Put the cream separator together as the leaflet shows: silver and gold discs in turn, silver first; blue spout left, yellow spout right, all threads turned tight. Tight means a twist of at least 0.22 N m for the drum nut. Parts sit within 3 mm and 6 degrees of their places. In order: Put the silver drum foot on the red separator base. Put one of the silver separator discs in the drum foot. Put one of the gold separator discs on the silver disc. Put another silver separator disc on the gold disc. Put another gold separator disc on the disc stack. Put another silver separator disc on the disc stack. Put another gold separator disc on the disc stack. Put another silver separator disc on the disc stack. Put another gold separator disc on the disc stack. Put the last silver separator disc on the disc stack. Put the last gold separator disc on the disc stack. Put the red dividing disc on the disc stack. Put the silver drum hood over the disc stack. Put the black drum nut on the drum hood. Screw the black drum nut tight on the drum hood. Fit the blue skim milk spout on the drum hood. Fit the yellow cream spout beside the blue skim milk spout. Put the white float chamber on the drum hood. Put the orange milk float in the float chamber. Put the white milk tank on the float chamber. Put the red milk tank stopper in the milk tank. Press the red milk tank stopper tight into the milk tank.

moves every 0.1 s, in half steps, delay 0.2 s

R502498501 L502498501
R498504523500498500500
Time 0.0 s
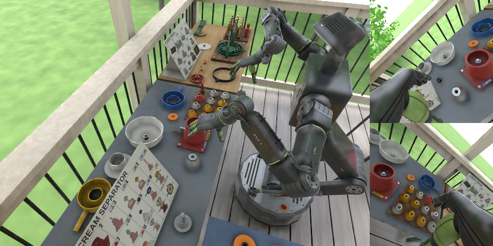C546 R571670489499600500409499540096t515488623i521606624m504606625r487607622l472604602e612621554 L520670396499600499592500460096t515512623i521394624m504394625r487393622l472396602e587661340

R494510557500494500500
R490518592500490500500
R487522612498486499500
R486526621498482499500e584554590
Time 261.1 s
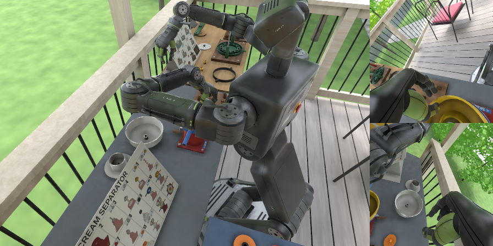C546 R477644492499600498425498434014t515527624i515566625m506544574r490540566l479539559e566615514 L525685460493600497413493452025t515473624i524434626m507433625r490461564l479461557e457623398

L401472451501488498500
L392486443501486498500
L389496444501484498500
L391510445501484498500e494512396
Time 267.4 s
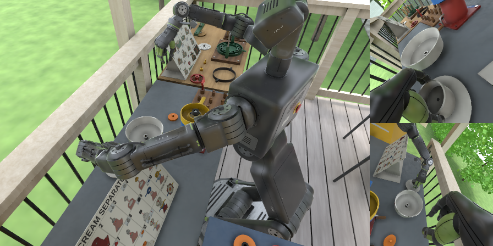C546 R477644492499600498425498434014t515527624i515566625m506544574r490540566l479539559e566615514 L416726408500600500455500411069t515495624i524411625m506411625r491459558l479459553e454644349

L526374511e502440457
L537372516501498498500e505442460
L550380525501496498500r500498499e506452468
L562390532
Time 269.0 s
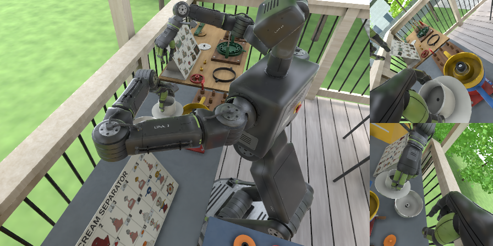C546 R477643492499600498425498434014t515527624i515566625m506544574r490540566l479539559e566615514 L481667442500600500462500407069t515495624i524411625m506411625r490457556l478458550e452616346

L602518552501498498500
L582516541
L553510524
L525502509
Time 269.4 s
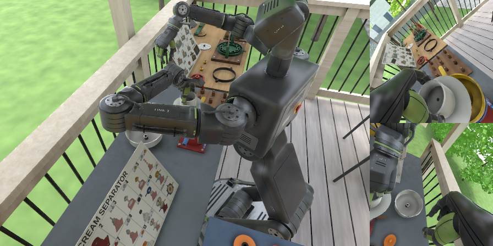C546 R477644492499600498425498434014t515527624i515566625m506544574r490540566l479539559e566615514 L503671455500600500463500407069t515495624i524411625m506411625r490457556l478458550e450613368

hold
hold
hold
hold
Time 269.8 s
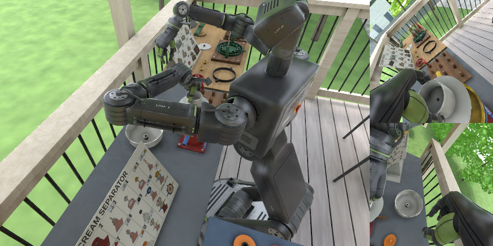C546 R477644492499600498425498434014t515527624i515566625m506544574r490540566l479539559e566615514 L508672457500600500464500407069t515495624i524411625m506411625r490457556l478458550e451614376

hold
L501500498
hold
hold
hold
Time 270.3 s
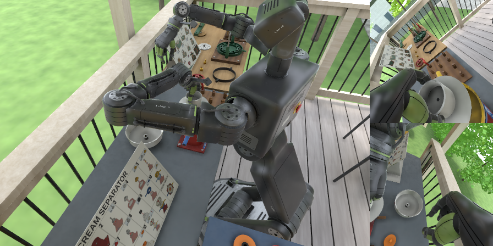C546 R477644492499600498425498434014t515527624i515566625m506544574r490540566l479539559e566615514 L508673457500600500464501407069t515495624i524411625m506411625r490457556l478458550e451615376

L508500482
L516506470
L512522477
L506532492
L501524498
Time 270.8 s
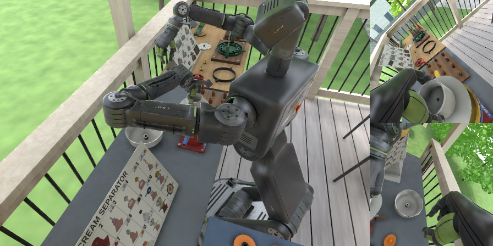C546 R477644492499600498425498434014t515527624i515566625m506544574r490540566l479539559e566615514 L509673454500600501464501407069t515495624i524411625m506411625r490457556l478458550e450615374

hold
L503498499
hold
hold
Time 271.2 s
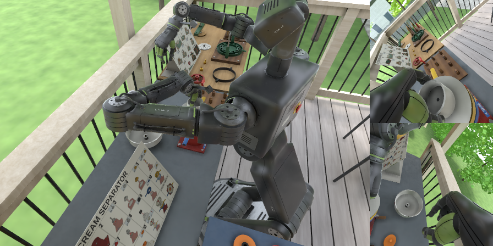C546 R477644492499600498425498434014t515527624i515566625m506544574r490540566l479539559e566615514 L509678453500600500464501407069t515495624i524411625m506411625r490457556l478458550e450619374

L503498499
L503502499
L503506499
L503506499
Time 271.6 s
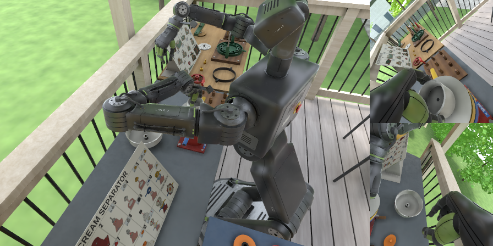C546 R477644492499600498425498434014t515527624i515566625m506544574r490540566l479539559e566615514 L510678453500600501464501407069t515495624i524411625m506411625r490457556l478458550e450619374

L503506499
L503506499
L503506499
L503504499
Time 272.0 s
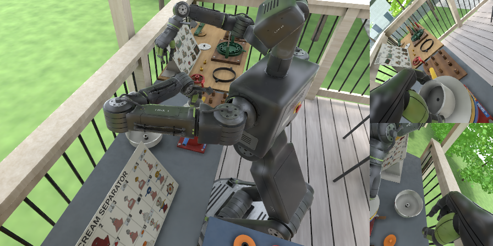C546 R477644492499600498425498434014t515527624i515566625m506544574r490540566l479539559e566615514 L510680453500600500464500407069t515495624i524411625m506411625r490457556l478458550e450620374

L503502499
L503502499
L503504499
hold
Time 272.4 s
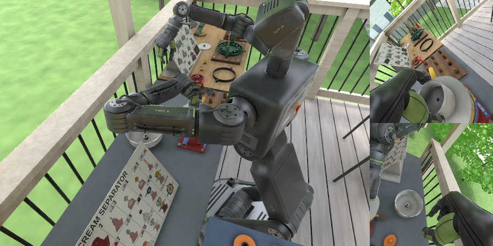C546 R477644492499600498425498434014t515527624i515566625m506544574r490540566l479539559e566615514 L510682453500600500464501407069t515495624i524411625m506411625r490457556l478458550e450621374

L501496498
hold
hold
hold
hold
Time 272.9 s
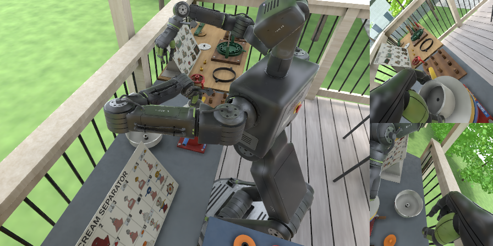C546 R477644492499600498425498434014t515527624i515566625m506544574r490540566l479539559e566615514 L510682453500600500464500407069t515495624i524411625m506411625r490457556l478458550e450621374

hold
L503498497
L506498496
hold
L505498498
L503498497
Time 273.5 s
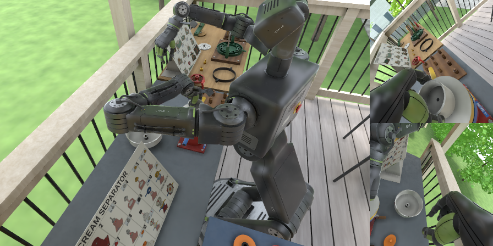C546 R477644492499600498425498434014t515527624i515566625m506544574r490540566l479539559e566615514 L510682452500600500464500407069t515495624i524411625m506411625r490457556l478458550e450621374

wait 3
Lt500491500i500504500m500505499
Lt500501500i500501500m500501500
Lt500502500i500498500m500498500
Lt500504500i500496500m500496500
Lt500508500i500491500m500491500r500501502l500501501
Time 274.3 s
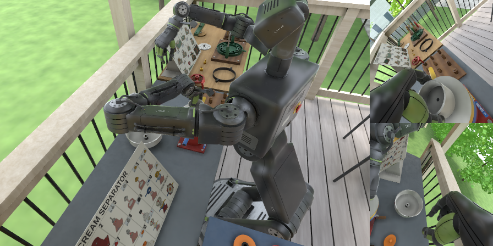C546 R477644492499600498425498434014t515527624i515566625m506544574r490540566l479539559e566615514 L510682452500600500464500407071t515496624i524410625m506411625r490457556l478458550e450621374

Li500494500r500504503l501502505
Lt500504500m500496500r500501505l500501504
Lr500501503l501502504
R503516499 L503482499r500499505l500501504
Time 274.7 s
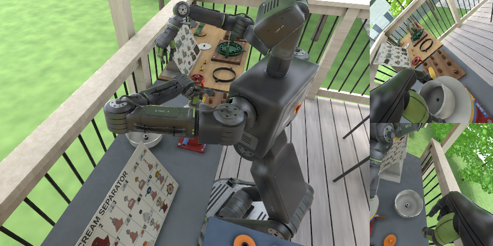C546 R477644492499600498425498434014t515527624i515566625m506544574r490540566l479539559e566615514 L510682452500600500464501407087t515504624i524402625m506402625r490459558l478460553e450621374

R504550500 L503450499l501501504
R505584502 L486436498500494500500t500488500i500512500m500512500r500501505l500500504
R505608504 L459446495500482500500r500501503
R505618504e510558502 L423464490499466502500t500488500i500511500m500512500
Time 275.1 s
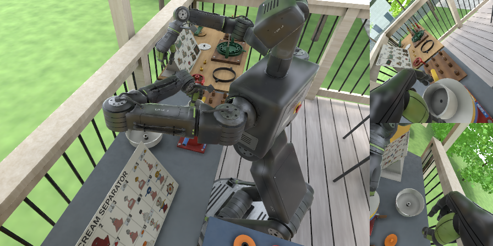C546 R477651492499600498425498434014t515527624i515566625m506544574r490540566l479539559e567618515 L510675452500600501464501407086t515504624i524403625m506403625r490459564l479461558e450618374

R504620502e512556499 L394472488499448502500t500489500i500511500m500512500
R504620502499502502500e509560495 L378478483500438500500t500488500i500512500m500512500
R505620502e506562492 L378484483500432500500t500489500i500511500m500511500
R505620504e502560486 L380488484499432502500t500497500i500505500m500505500
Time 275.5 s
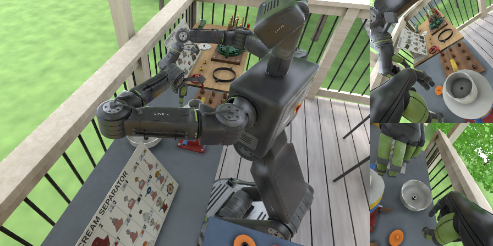C546 R478677493499600498425498434014t515527624i515566625m506544574r490540566l479539559e569631516 L491667450500600500494500400054t515488625i524419626m506419625r490460566l478461560e450614363

R505620504 L379488487499434502500t500498500i500503500m500503500
R505618504 L389490488499446502500t500501500
R505618502 L411492489499462502500t500495499i500504499m500503499r500500499l501500499
R505604502 L442494492500480500500t500497500i500501500m501500500r499500500l501500500
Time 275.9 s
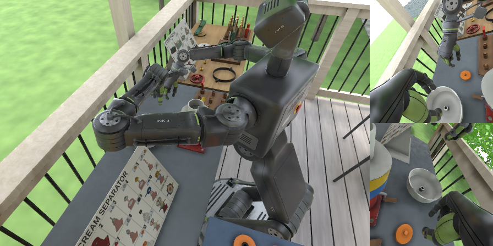C546 R479704494499600498425497434014t515527624i515566625m506544574r490540566l479539559e570644513 L465665447500600500542500409040t515482625i524427626m506427625r490460566l478461560e451613352

R505582502502502501500 L476496496500492500500t500494499i500503499m500503499r500500499l500500499
R504550502e491520485 Lt500500501i500498500m500499500r500500501l500500501
R504520502 Lt500501500l500500501e500492504
Lm500498501l501500500
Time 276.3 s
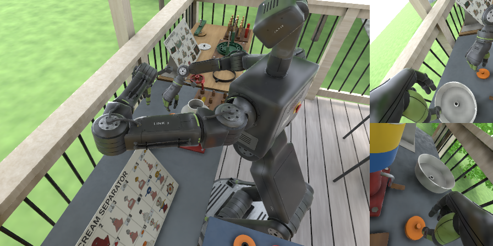C546 R480725494499600498425498434014t515527624i515566625m506544574r490540566l479539559e568656507 L454664445501600500554500416033t515477624i524430625m506429625r490460565l479461559e451614349

L504498502
hold
hold
hold
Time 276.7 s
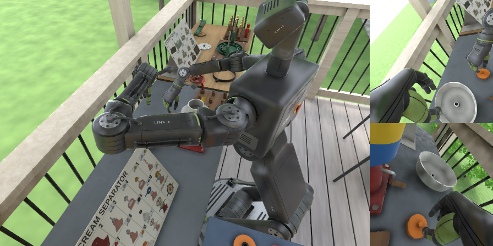C546 R480726495498600499425498434014t515527624i515566625m506544574r490540566l479539559e568656506 L454664445500600500554500416036t515479624i524428625m506428625r490460566l479461560e451613349

L504496500
R503496499
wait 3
R507512499499500502500
R512528499
R511534500
